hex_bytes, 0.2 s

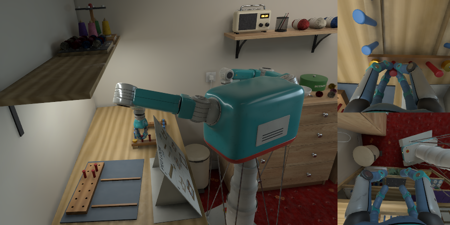R 330 645 1378, 0 100 -2, -55 -2 -83, 40, tips 0 -27 123, 27 0 123, 0 26 123, -26 0 123. L -192 725 1170, 0 100 1, 64 -1 77, 6, tips 0 9 122, 10 0 122, 0 -11 122, -10 0 122. Base. Camera 792, -2 44 90, 100 5 0

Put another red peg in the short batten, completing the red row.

800800800800800800AF280080080080080080080080080080080080080980A7A8800800800FFF80088C8648BB7F38878007348947437F387A800800800
